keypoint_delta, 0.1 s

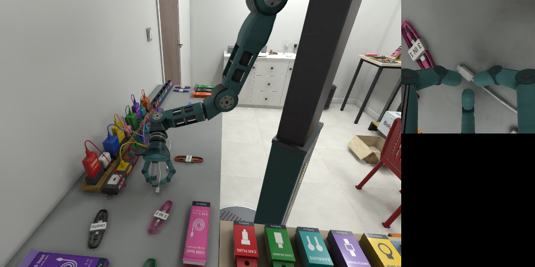R -149 562 544, 1 88 -48, -1 48 88, 20, tips 0 -18 136, 15 9 137, -16 9 136. Base. Camera 580, 1 53 85, 100 -1 0

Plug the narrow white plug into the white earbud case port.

R499509501503500500501500500t500501501i500500500m500500501 B500500500
